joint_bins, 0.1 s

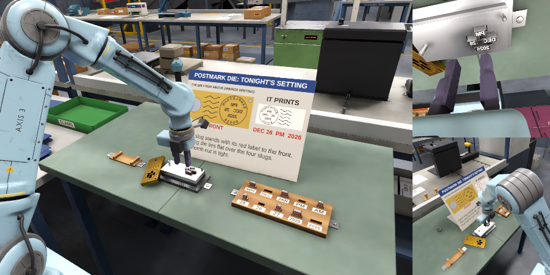R joints -18 30 -36 111 10 52 132, 518 -79 81, 2 -2 -100, 5 -100 2, 26. Torso joints 506. Base. Camera -10 -473 542, 74 45 -51, 49 -87 -6

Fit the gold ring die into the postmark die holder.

117 127 126 129 122 124 133 211 128 128 128 128
